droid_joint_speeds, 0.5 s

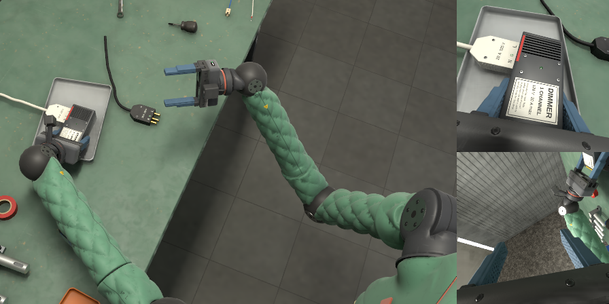R joints 16 20 26 122 -109 61 83, 737 -453 253, 88 47 9, -10 36 -93, 81. L joints 72 -14 -57 29 -88 64 -65, 985 -365 23, -2 -75 -66, -100 3 -1, 65. Torso joints 581. Camera 512 276 1389, 3 -47 -88, -96 -25 9

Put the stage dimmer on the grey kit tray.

[0.00, 0.00, 0.00, 0.00, 0.00, 0.00, 0.00, 0.26, 0.01, -0.01, 0.00, -0.03, 0.00, 0.01, -0.02, 0.27, 0.000]
